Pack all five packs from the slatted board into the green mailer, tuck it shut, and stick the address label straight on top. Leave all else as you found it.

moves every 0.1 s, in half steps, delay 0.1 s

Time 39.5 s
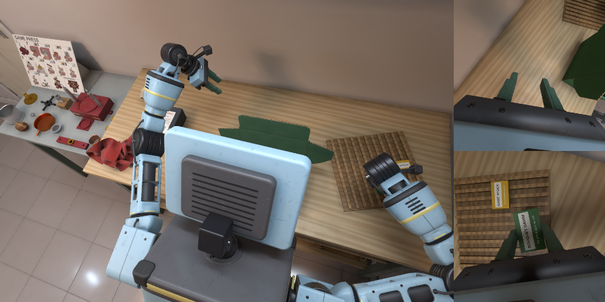C561 R598736332539591510526500403048e608696257 L463699425554584502504500400046e404691364

R394482510500468502500e487476542
R394484510500468502500
R394484510500468500500
R394486512498468500500
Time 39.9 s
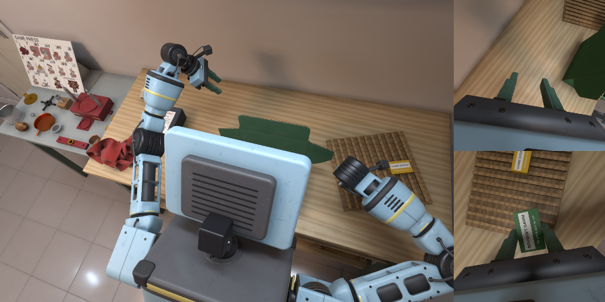C561 R575732334536591520549500413048e606692265 L463699425554584502504500400046e404691364

R394488514500468502500
R394490514500468502500e465476565
R392492517500468500500e460474569
R392494519500468500500e452480573
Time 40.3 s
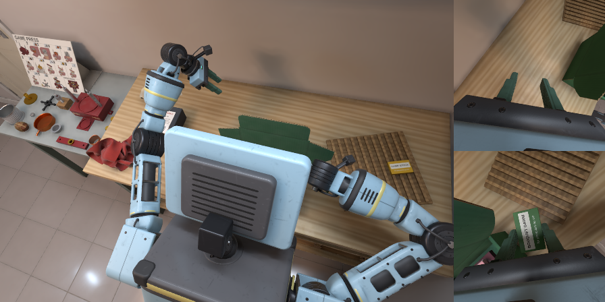C561 R551729336530591528569500427048e599688280 L463699425554584502504500400046e404691364

R392496521500468502500e446482571
R394498522500468502500
R397500524500468500500
R395502524500468500500
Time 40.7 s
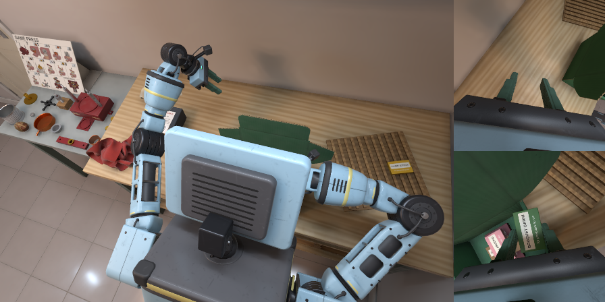C561 R527728341522591534584500446048e588684296 L463699425554584502504500400046e404691364

R399500524500470500500
R418500518502476500500
R442502511502482502500e461492525
R470500507e482494510
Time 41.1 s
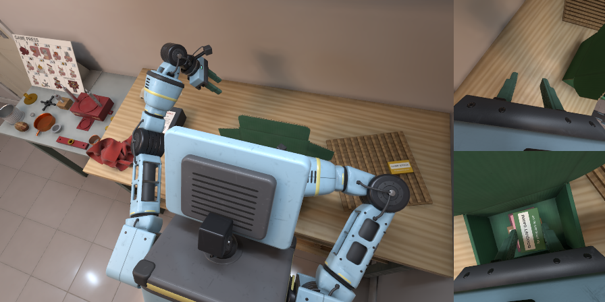C561 R506728346515591538594499466048e573683308 L463699425554584502504500400046e404691364

hold
hold
hold
hold
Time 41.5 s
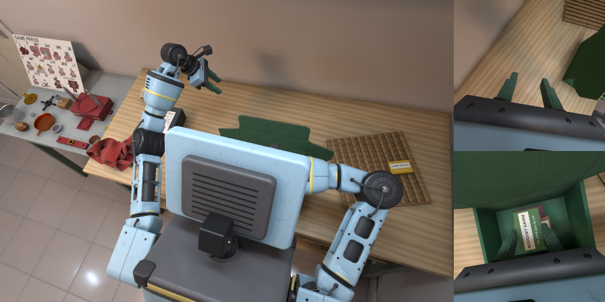C561 R502728346512591539595500469048e571682310 L463699425554584502504500400046e404691364

hold
hold
R502500500
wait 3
R500524498
